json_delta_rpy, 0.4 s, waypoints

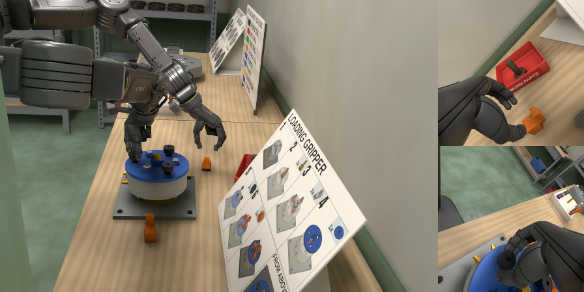R 442 4 982, 7 -17 -98, -35 92 -18, 28, tips 12 19 105, 20 60 105, 5 59 105, -8 34 50, -18 33 45. L 624 157 935, 0 1 -100, -100 9 0, 32, tips 13 -17 104, 20 -61 105, 6 -62 105, -8 -34 56, -18 -33 50. Base. Camera 538 -916 1447, 10 90 -43, 99 -7 7

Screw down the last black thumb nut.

{"right": {"position": {"x": -0.8, "y": 1.9, "z": -0.3}, "rotation": {"roll": 0.4, "pitch": 0.4, "yaw": 8.2}, "grip": 0.11, "thumb": {"thumb_x": 2.0, "thumb_y": 11.9, "thumb_z": -2.7}, "index": {"index_x": -0.8, "index_y": -5.1, "index_z": -0.7}, "middle": {"middle_x": -0.1, "middle_y": -4.6, "middle_z": -0.9}, "ring": {"ring_x": 0.0, "ring_y": 0.1, "ring_z": 3.3}, "little": {"little_x": -0.3, "little_y": 0.3, "little_z": 2.4}}, "left": {"position": {"x": -0.1, "y": 1.2, "z": -0.2}, "rotation": {"roll": -0.1, "pitch": 0.0, "yaw": 0.0}, "grip": 0.40, "thumb": {"thumb_x": -0.1, "thumb_y": -0.5, "thumb_z": 0.1}, "middle": {"middle_x": 0.0, "middle_y": -0.2, "middle_z": 0.0}, "ring": {"ring_x": -0.1, "ring_y": 0.7, "ring_z": -0.5}, "little": {"little_x": 0.5, "little_y": -0.2, "little_z": -0.4}}, "base": {"forward": 0.1, "left": 0.0, "turn_left": 0.0}}
